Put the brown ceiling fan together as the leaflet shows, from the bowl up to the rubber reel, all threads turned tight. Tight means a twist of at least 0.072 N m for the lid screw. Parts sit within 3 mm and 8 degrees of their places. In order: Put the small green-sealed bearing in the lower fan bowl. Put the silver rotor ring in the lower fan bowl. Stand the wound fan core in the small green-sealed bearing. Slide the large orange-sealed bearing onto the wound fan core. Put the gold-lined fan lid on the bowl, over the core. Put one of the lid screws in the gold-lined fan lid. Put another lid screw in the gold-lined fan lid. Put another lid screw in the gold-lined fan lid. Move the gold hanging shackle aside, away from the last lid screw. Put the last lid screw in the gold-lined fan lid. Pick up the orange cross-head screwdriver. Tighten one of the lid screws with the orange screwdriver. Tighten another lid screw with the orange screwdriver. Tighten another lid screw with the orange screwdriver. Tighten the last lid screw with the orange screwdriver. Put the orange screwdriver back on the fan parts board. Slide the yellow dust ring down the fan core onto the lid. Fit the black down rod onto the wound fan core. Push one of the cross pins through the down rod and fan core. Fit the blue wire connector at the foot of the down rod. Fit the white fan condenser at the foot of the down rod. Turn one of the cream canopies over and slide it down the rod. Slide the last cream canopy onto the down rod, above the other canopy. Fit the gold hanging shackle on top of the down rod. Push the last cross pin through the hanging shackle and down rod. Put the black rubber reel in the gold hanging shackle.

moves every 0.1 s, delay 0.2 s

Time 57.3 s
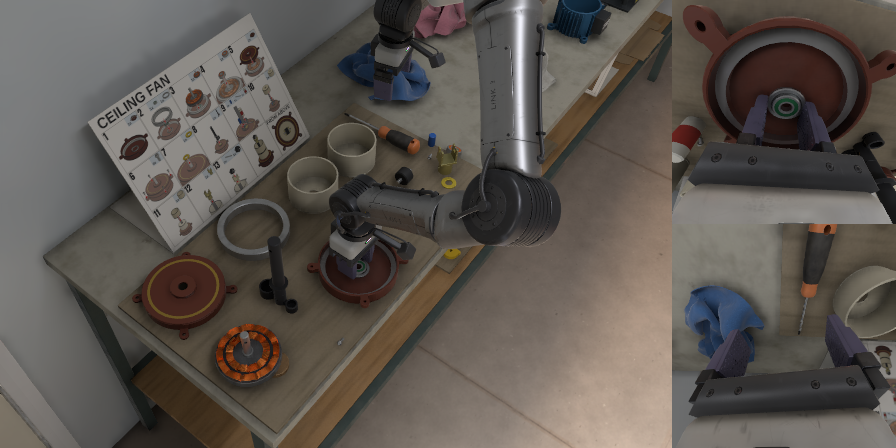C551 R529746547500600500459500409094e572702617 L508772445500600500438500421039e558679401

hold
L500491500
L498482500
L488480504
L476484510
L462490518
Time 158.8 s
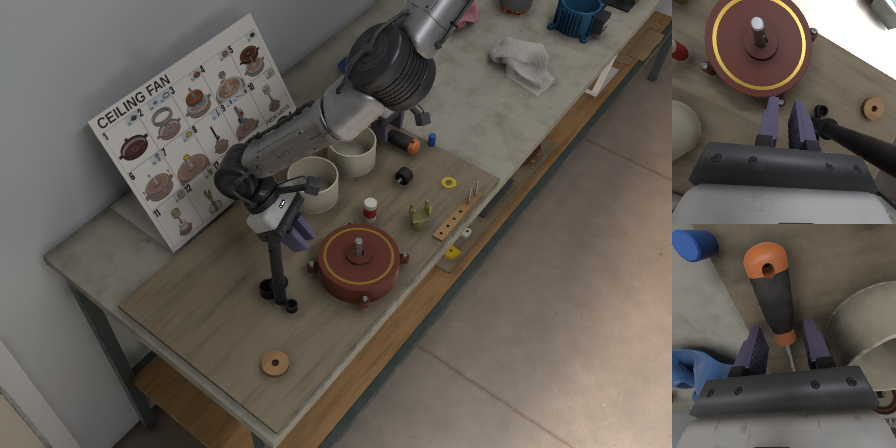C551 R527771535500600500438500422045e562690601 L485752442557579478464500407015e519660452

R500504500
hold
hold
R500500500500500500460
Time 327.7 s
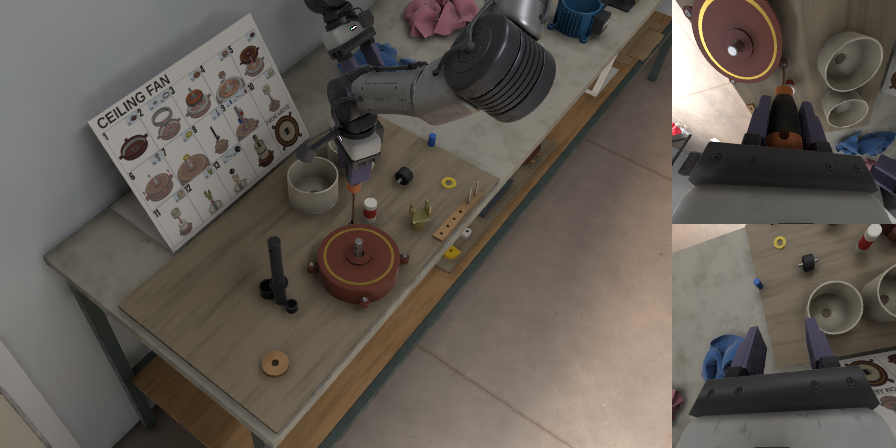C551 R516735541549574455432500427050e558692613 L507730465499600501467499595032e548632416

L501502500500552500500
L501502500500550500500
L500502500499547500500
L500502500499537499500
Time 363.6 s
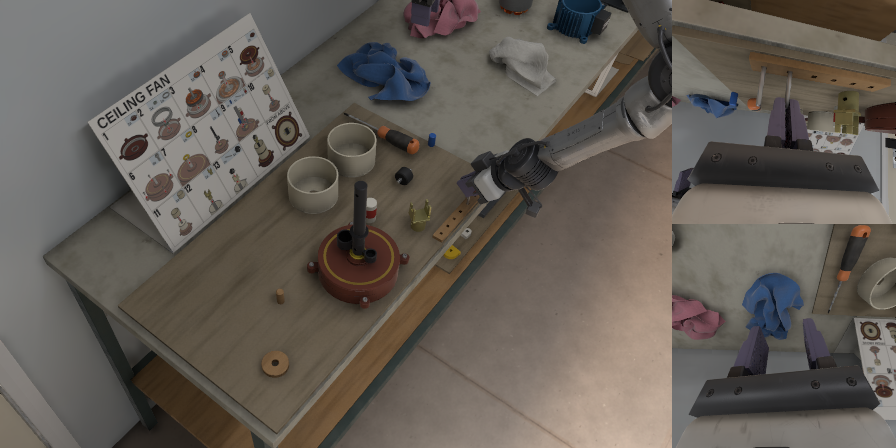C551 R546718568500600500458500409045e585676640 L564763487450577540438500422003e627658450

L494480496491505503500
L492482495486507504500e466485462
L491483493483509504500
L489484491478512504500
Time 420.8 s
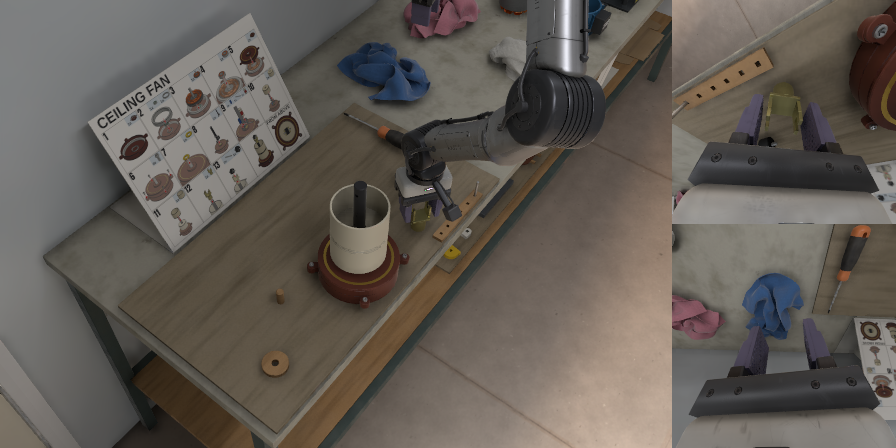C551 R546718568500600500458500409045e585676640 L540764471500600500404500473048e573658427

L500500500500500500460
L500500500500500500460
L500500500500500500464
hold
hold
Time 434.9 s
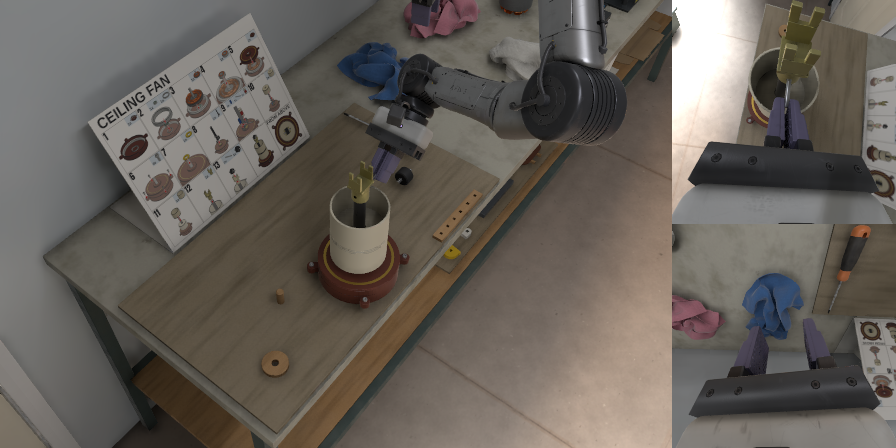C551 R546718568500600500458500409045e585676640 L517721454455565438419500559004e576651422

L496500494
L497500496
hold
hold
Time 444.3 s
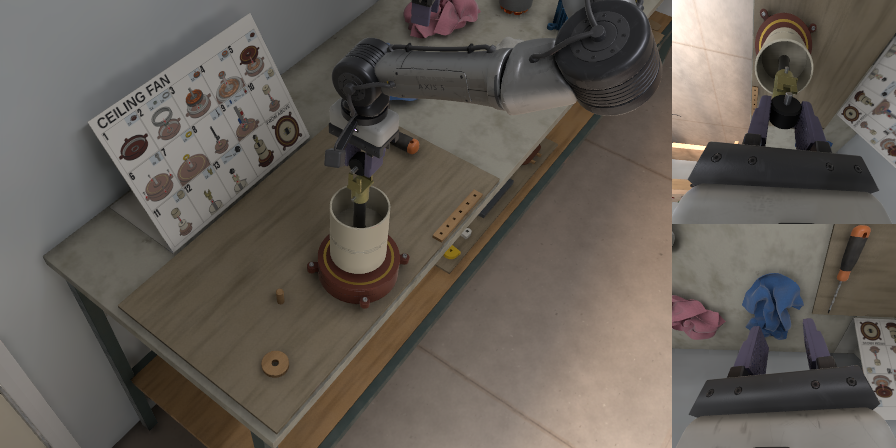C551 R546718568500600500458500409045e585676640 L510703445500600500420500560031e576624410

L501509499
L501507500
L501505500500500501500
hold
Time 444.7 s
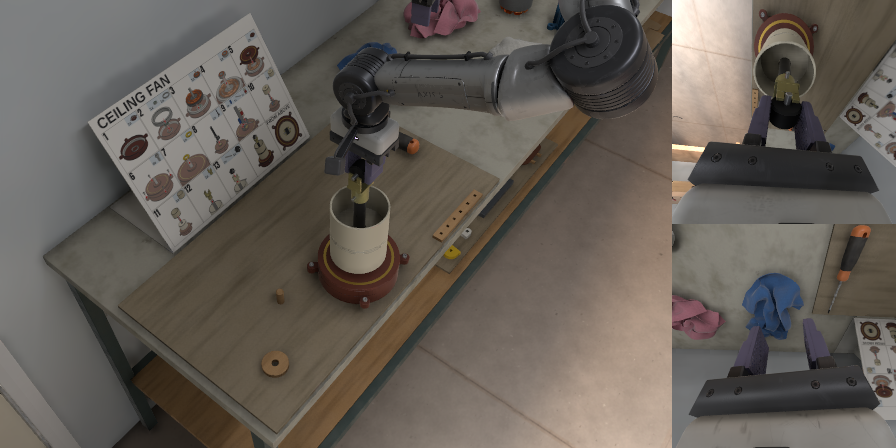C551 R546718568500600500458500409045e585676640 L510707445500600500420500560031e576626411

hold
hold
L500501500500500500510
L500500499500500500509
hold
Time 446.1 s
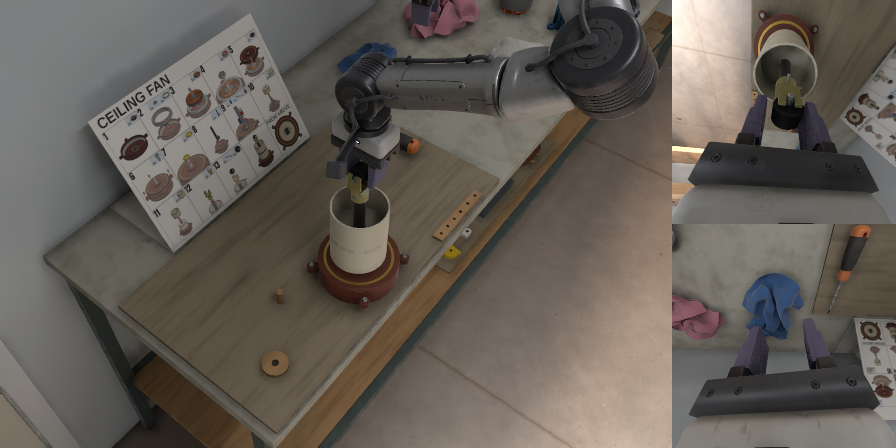C551 R546718568500600500458500409045e585676640 L511708445499600500420499560040e576626411

L500469500
L499468500
L499471500
L500481500
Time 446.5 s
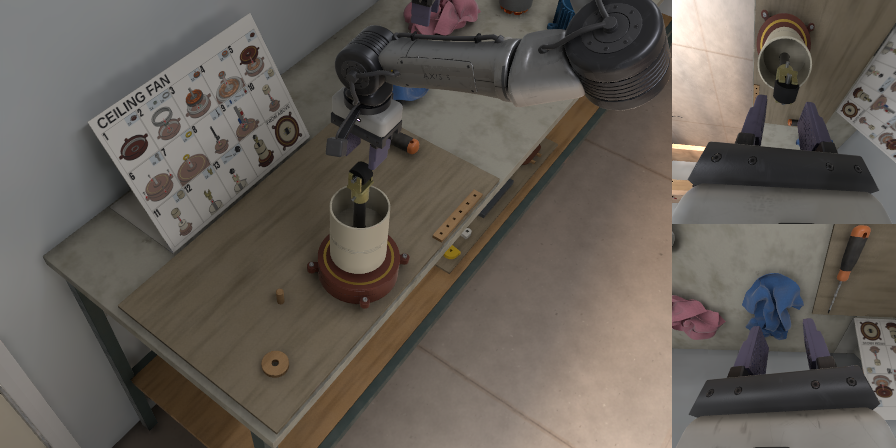C551 R546718568500600500458500409045e585676640 L510696445499600500420499560040e578621409

L501492500
L500498500
hold
hold
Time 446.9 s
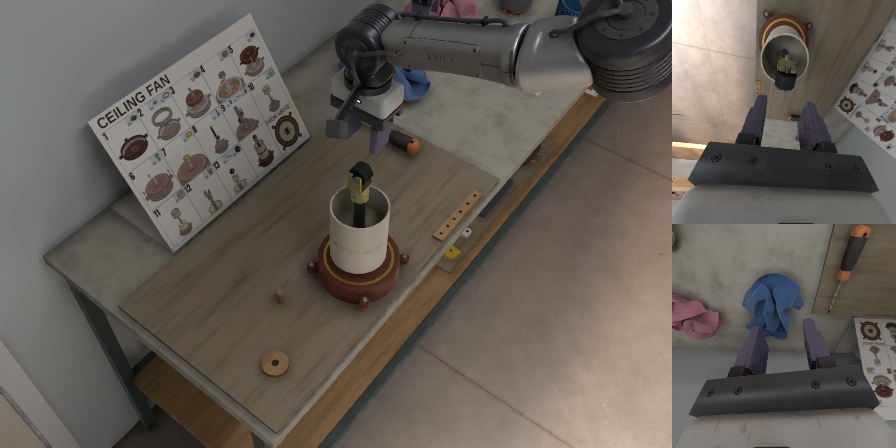C551 R546718568500600500458500409045e585676640 L511689445499600500420499560040e580618409

hold
hold
hold
hold
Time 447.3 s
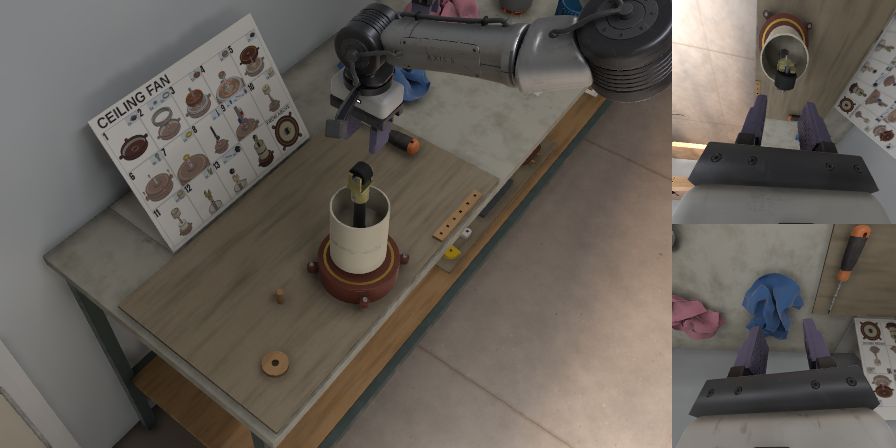C551 R546718568500600500458500409045e585676640 L510689445499600500420499560040e580618409

hold
hold
hold
hold
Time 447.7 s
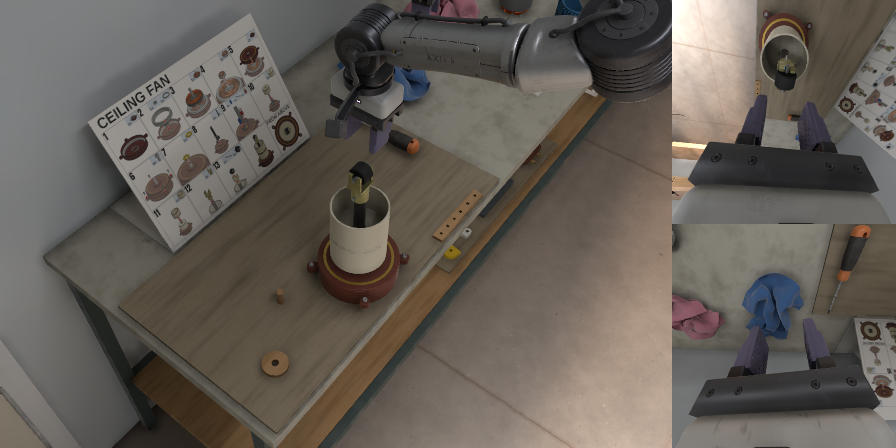C551 R546718568500600500458500409045e585676640 L510689445499600500420499560040e580618409

done
